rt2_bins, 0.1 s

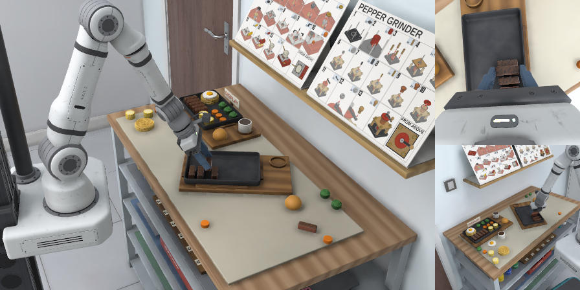R 498 79 943, 49 -14 -86, -29 -96 -1, 54. Base. Camera 180 -1333 1968, 20 81 -55, 97 -24 0

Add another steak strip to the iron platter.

0 128 128 128 128 128 128 139 128 128 128
